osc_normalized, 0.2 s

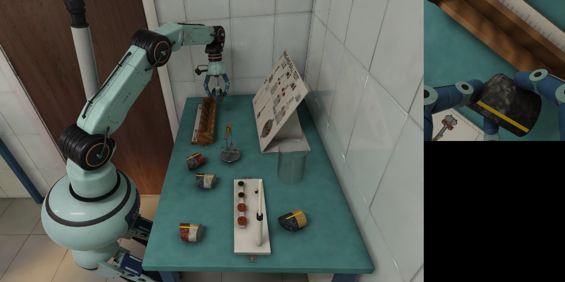R 344 465 952, 0 -26 -97, -10 96 -25, 42, tips 0 -21 143, 30 15 146, -29 12 146. Base. Camera 440 -637 1545, -10 79 -61, 99 6 -9

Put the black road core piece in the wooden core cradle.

[-0.169, 0.230, -0.076, 0.011, -0.027, -0.073, 0.62, 0.000, 0.000, 0.000, 0.000, 0.000, 0.000, 0.000, 0.000, 0.000, 0.000, 0.000, 0.000]
